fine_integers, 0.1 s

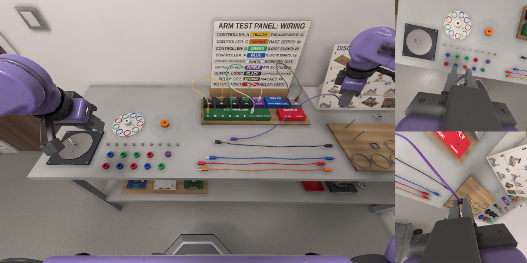R 567 -521 212, 5 -36 -93, 78 -57 26, 11. L 422 291 244, 37 0 -93, 0 -100 0, 21. Head 0 52. Camera 126 0 594, 62 0 -78, 0 -100 0
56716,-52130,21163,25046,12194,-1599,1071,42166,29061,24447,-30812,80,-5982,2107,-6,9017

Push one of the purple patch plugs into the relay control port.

60252,-49000,19364,26825,10648,882,0,42160,29052,24442,-30814,82,-5979,2107,-13,9017
